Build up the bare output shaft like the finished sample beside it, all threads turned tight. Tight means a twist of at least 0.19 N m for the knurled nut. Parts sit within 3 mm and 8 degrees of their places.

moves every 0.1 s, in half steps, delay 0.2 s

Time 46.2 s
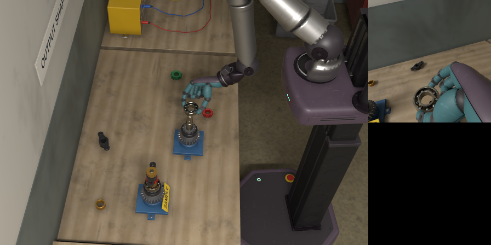C552 R515832526461572443418501557030t515516624i515576625m506545562r490542556l478542551e544713558

hold
hold
hold
R502514499
R501532497
R501554497t501521496r500501500
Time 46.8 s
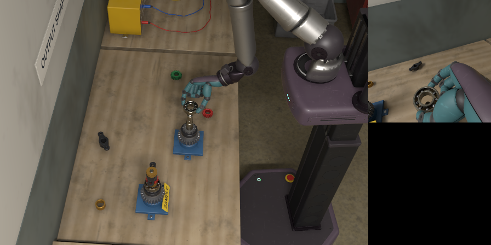C552 R515833526460571443418501558030t515516624i515576625m506545562r490542556l478542551e544714558

R502568499
R503572501
R503568501
R503556501
R503546501
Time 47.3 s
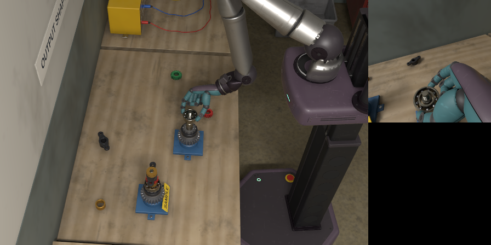C552 R515846526460571442418501558030t515516624i515576625m506545562r490543556l478542551e537730561

R502538499
R502536499
R502534499
R503532501
R503522501
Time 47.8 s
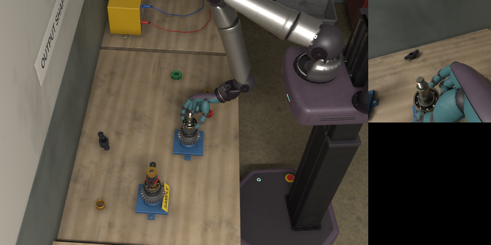C552 R515856526460571443418501558030t515516624i515576625m506545562r490543556l478542551e534740562

R503512501
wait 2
Rt501515498i502484497
R502498499t500505499i501494499
Rt500499500i500501500
R503494501t500497500i500503500
R506480506500498500500t500495500i500505500
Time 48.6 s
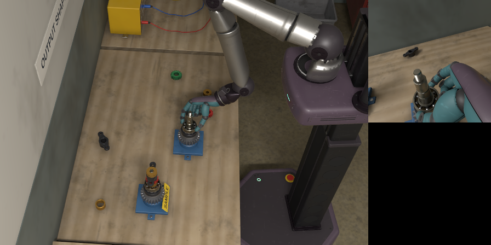C552 R515858526460571443418501558033t515514624i515578625m506545562r490543556l478542551e534743562

R510458512t500492500i500509500m500499505r500499502l500498503
R514422519500496500500t500496500i500506500m500498507r500498506l500499503
R516394518500496500500m500499508r500499504l501498505
R504378500500496500500m500500506l500499503
R487382472500494500500m500500504r500500502e549362455
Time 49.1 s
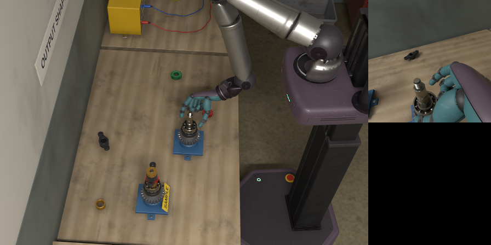C552 R517848528461571442417501556042t515508624i515586625m506543569r490541561l478540554e538731563

R458416437498494501500m500500503l500500502
R431460413498492501500r500500502
R410504403498492501500r500500502
R399530410500492500500r500500502l501500502
R391546424500490500500r500500502
